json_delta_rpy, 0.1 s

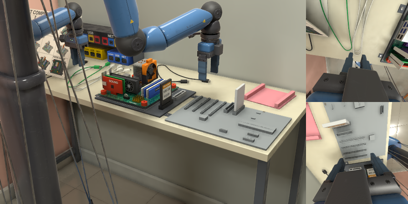R 428 -369 975, 0 1 -100, -100 0 0, 81. L 349 225 934, 0 0 -100, 0 -100 0, 26. Base. Camera -798 -1001 1489, 74 53 -42, 58 -82 -3

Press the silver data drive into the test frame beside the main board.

{"right": {"position": {"x": 10.0, "y": -24.4, "z": 0.2}}}
